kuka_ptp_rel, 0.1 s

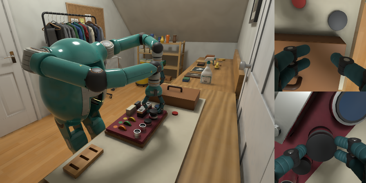R joints 90 15 -67 70 77 -92 33, 474 78 98, 0 0 -100, 78 62 0, 40, tips 0 -29 145, 12 29 146, -12 29 146. L joints 81 91 -71 121 -83 81 -131, 383 328 166, 0 0 -100, -100 -1 0, 30, tips 0 24 145, 12 -23 147, -12 -23 147. Torso joints 475. Base. Camera 775 -608 508, -47 80 -37, 87 50 -2

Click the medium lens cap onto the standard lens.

R: PTP_REL {A1 -0.53, A2 0.27, A3 -0.18, A4 0.73, A5 -0.63, A6 0.76, A7 0.31}
R: GRIP(26.0)
R: SET_thumb({thumb_x 0.0, thumb_y -1.0, thumb_z 0.8})
L: GRIP(30.7)
